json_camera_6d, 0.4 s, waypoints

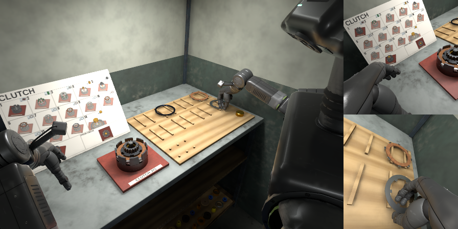R 279 -44 1166, -1 87 48, -30 -47 83, 21, tips 15 29 124, 24 65 126, 6 64 126, -10 40 66, -21 39 60. L -297 155 592, 28 72 64, 52 45 -73, 96, tips 15 12 123, 21 -106 124, 4 -106 125, -13 -107 122, -28 -104 102. Base. Camera 1349, 2 -85 -52
{"right": {"position": [0.279, -0.044, 1.166], "rotation": [-0.954, 0.136, -0.267, -0.300, -0.465, 0.833], "gripper": 0.021, "thumb": [0.015, 0.029, 0.124], "index": [0.024, 0.065, 0.126], "middle": [0.006, 0.064, 0.126], "ring": [-0.010, 0.040, 0.066], "little": [-0.021, 0.039, 0.060]}, "left": {"position": [-0.297, 0.155, 0.592], "rotation": [0.811, -0.532, 0.244, 0.516, 0.453, -0.727], "gripper": 0.096, "thumb": [0.015, 0.012, 0.123], "index": [0.021, -0.106, 0.124], "middle": [0.004, -0.106, 0.125], "ring": [-0.013, -0.107, 0.122], "little": [-0.028, -0.104, 0.102]}, "base": [0.000, 0.000, 0.000]}

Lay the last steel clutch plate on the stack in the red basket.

{"right": {"position": [0.279, -0.040, 1.170], "rotation": [-0.955, 0.134, -0.263, -0.295, -0.466, 0.834], "gripper": 0.021, "thumb": [0.015, 0.029, 0.124], "index": [0.024, 0.066, 0.126], "middle": [0.007, 0.065, 0.125], "ring": [-0.010, 0.041, 0.066], "little": [-0.021, 0.039, 0.059]}, "left": {"position": [-0.298, 0.155, 0.592], "rotation": [0.807, -0.532, 0.258, 0.528, 0.451, -0.720], "gripper": 0.096, "thumb": [0.015, 0.012, 0.123], "index": [0.021, -0.106, 0.124], "middle": [0.004, -0.106, 0.125], "ring": [-0.013, -0.107, 0.122], "little": [-0.028, -0.104, 0.102]}, "base": [0.000, 0.000, 0.000]}
